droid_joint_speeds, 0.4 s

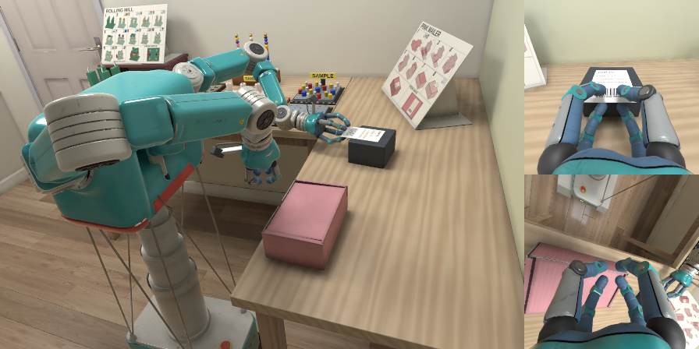R joints 116 53 -100 103 136 -58 -9, 415 -68 152, -14 38 -91, 42 86 29, 20, tips 0 -17 123, 16 0 123, 0 17 123, -17 0 123. L joints 54 83 -83 122 -43 -48 -97, 543 330 78, 97 -23 -7, -11 -70 71, 24, tips 0 19 123, 20 0 123, 0 -19 124, -20 0 123. Torso joints 379. Base. Camera 695 -752 609, -33 79 -52, 94 31 -11

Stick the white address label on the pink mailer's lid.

[0.00, 0.00, 0.00, 0.00, 0.00, 0.00, 0.00, 0.84, 0.000, 0.000, 0.000, 0.000, 0.000, 0.000, 0.000, 0.000, 0.000, 0.000, 0.000, 0.000, 0.01, -0.01, 0.00, -0.01, 0.01, 0.00, -0.01, 0.93, 0.000, -0.016, 0.000, -0.016, 0.000, 0.001, 0.000, 0.016, 0.001, 0.014, 0.000, 0.000, 0.000, 0.000, 0.000, 0.000]
